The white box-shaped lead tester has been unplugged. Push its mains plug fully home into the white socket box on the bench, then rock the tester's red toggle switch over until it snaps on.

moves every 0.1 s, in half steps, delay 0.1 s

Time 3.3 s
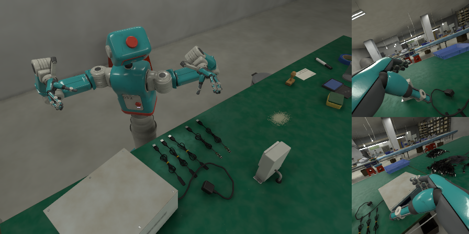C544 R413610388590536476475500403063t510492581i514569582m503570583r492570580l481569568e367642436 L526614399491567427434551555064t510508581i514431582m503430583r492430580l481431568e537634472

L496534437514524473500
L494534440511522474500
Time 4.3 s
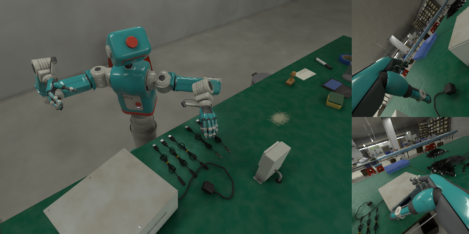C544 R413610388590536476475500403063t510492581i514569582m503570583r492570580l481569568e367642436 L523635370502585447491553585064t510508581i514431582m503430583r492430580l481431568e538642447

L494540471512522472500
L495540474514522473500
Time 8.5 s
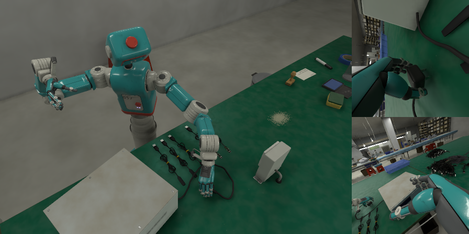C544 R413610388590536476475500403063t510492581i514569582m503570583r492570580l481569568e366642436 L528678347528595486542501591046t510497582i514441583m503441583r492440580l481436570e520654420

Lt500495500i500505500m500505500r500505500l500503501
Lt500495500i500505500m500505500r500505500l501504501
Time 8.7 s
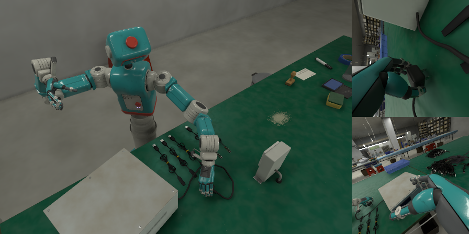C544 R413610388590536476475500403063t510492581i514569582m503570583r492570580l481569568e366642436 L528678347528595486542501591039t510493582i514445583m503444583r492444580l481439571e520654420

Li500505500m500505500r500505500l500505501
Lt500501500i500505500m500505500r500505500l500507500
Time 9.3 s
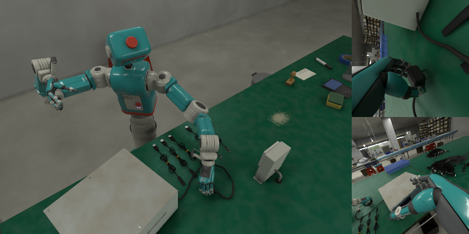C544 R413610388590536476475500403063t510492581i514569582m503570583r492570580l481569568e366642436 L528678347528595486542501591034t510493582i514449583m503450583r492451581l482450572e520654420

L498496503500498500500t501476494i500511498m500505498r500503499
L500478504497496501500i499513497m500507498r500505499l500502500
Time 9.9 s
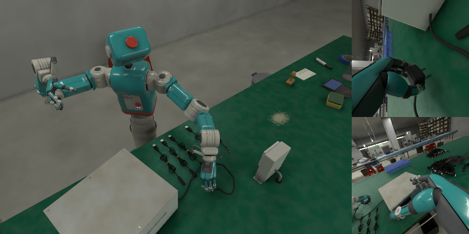C544 R413610388590536476475500403063t510492581i514569582m503570583r492570580l481569568e366642436 L529670347526595483531508595031t511491582i513449583m502450583r491451581l482454572e522651420

L517464503481468512500
L519468504481468512500
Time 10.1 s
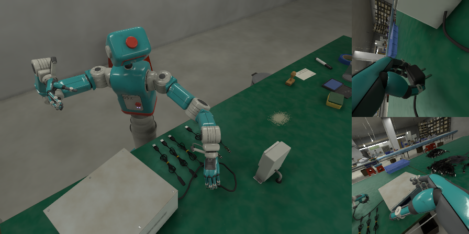C544 R413610388590536476475500403063t510492581i514569582m503570583r492570580l481569568e366642436 L531666347523595480520516597031t511491582i513450583m502450583r491451581l482454572e523651422

L517472506483468513500
L518474509483468513500t499477494m501506499r501504499
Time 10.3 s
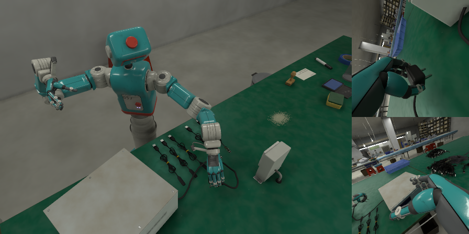C544 R413610388590536476475500403063t510492581i514569582m503570583r492570580l481569568e366642436 L533664347522595477510521597031t511491582i513450583m502450583r491451581l482454572e524651422

L520476510483468513500
L522478511483468513500
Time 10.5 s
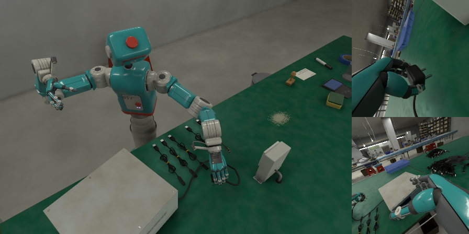C544 R413610388590536476475500403063t510492581i514569582m503570583r492570580l481569568e366642436 L535662347520594474498527596031t510491582i513450583m503450583r491451581l482454572e525651424

L522480513483468513500
L524482514483468513500
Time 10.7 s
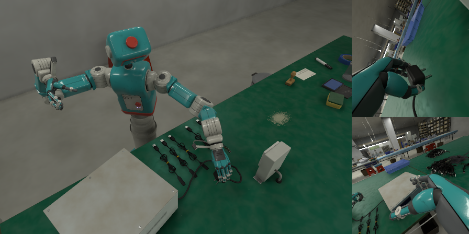C544 R413610388590536476475500403063t510492581i514569582m503570583r492570580l481569568e366642436 L537660348519594471485532593031t510491582i513450583m503450583r492450581l482454572e526652425

L523484516483470513500
L523484516483470513500
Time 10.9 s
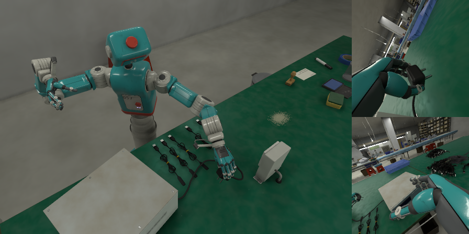C544 R413610388590536476475500403063t510492581i514569582m503570583r492570580l481569568e366642436 L540658349518593467473537589031t510491582i513450583m503450583r492450581l482454572e527652427

L524486519484468511500
L524490522484468511500
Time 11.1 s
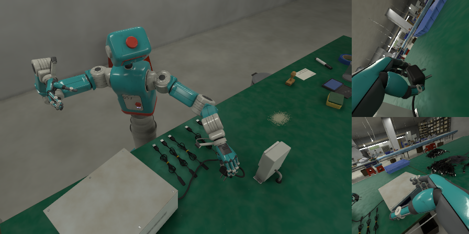C544 R413610388590536476475500403063t510492581i514569582m503570583r492570580l481569568e366642436 L543656351518591463458541581031t510491582i513450583m503450583r492450581l482454572e529652429

L524490522483468513500
L526490523483468513500e510494515
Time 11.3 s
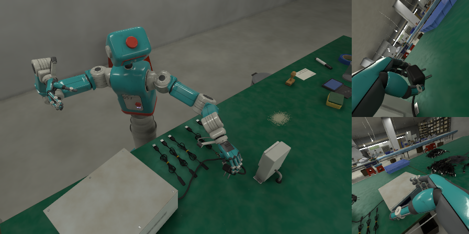C544 R413610388590536476475500403063t510492581i514569582m503570583r492570580l481569568e366642436 L545656352518590460450543575031t510491582i513450583m503450583r492450581l482454572e530652430

L525492524483468513500e510494515
L526494527481468512500e508502514
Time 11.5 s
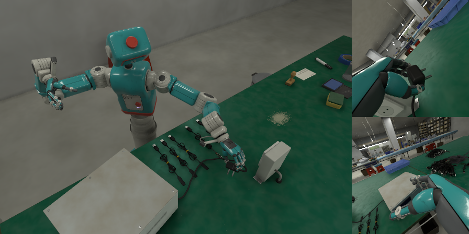C544 R413610388590536476475500403063t510492581i514569582m503570583r492570580l481569568e366642436 L548655354519588457440545566031t510491582i513450583m503450583r492450581l482454572e531652432

L525496529483468513500
L525498529483468513500
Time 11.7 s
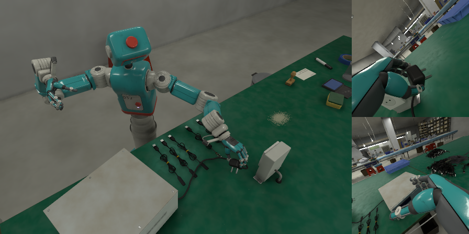C544 R413610388590536476475500403063t510492581i514569582m503570583r492570580l481569568e366642436 L551654357520586453431546555031t509491582i513450583m503450583r492450581l482454572e532652434

L524498531483468513500
L525500532483468513500
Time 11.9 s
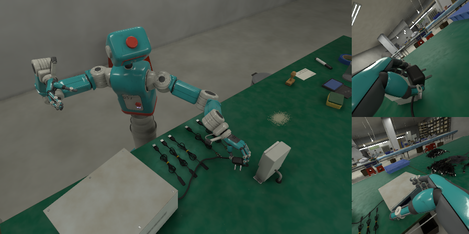C544 R413610388590536476475500403063t510492581i514569582m503570583r492570580l481569568e366642436 L554655359521584450422545544031t509491582i513450583m503450583r492450581l482454572e533652436

L524500533483470513500
L523502535483470513500
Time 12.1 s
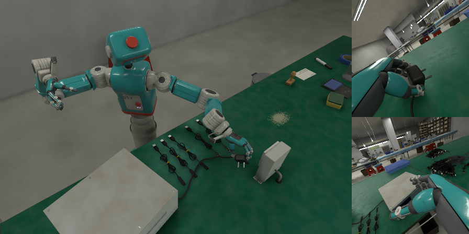C544 R413610388590536476475500403063t510492581i514569582m503570583r492570580l481569568e366642436 L557655362523582448416544532031t509491582i513450583m503450583r492450581l482454572e534651438

L522502534483468513500
L522504534483468513500
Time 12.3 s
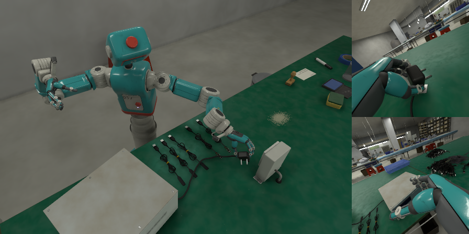C544 R413610388590536476475500403063t510492581i514569582m503570583r492570580l481569568e366642436 L560655366526579445410540516031t509491582i513450583m503450583r492450581l482454572e536650441

L521506536483468513500
L522508537483468513500
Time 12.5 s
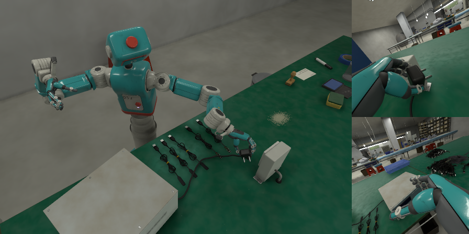C544 R413610388590536476475500403063t510492581i514569582m503570583r492570580l481569568e366642436 L562656369528578444407537506031t509491582i513450583m503450583r492450581l482454572e536650442

L521508536483468513500
L520510537483468513500
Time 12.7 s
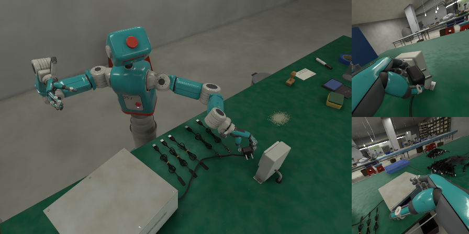C544 R413610388590536476475500403063t510492581i514569582m503570583r492570580l481569568e366642436 L565657373532575442406532490031t509491582i513450583m503450583r492450581l482454572e537648444

L520510537483468513500
L518510536484468511500
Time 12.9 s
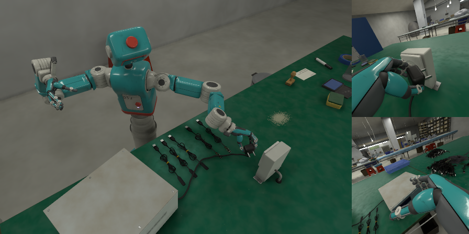C544 R413610388590536476475500403063t510492581i514569582m503570583r492570580l481569568e366642436 L567658376534574442406527480031t509491582i513450583m503450583r492450581l482454572e537647445

L518512536484468511500t502477494m500507498
L518512536483468513500
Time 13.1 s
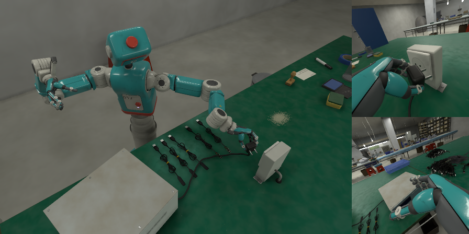C544 R413610388590536476475500403063t510492581i514569582m503570583r492570580l481569568e366642436 L569659379538572442408522467031t509491582i513450583m503450583r492450581l482454572e538646446

L517512534483470513500
L516512531483470513500
